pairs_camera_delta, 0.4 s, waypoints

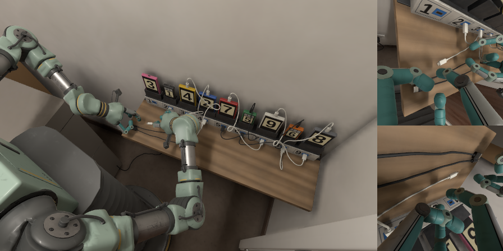R -113 -18 995, -44 -9 89, -59 -72 -37, 31, tips 0 28 102, 18 10 146, -18 11 146. L -226 -27 1004, 71 22 67, 68 -48 -56, 10, tips 0 0 147, 16 -10 108, -17 -10 109. Base. Camera 1705, -5 -48 -88

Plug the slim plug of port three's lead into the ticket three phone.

R: position x=-32 y=-7 z=+10 rotation rx=-6.3 ry=-9.3 rz=-27.0 grip=-1 index index_x=+0 index_y=+0 index_z=+0 middle middle_x=+0 middle_y=+0 middle_z=+0 | L: position x=-2 y=+1 z=+0 rotation rx=+0.8 ry=-0.1 rz=+0.6 grip=+1 index index_x=+0 index_y=+0 index_z=+1 middle middle_x=+0 middle_y=+0 middle_z=+0 | base forward=+0 left=+0 turn_left=+0.0
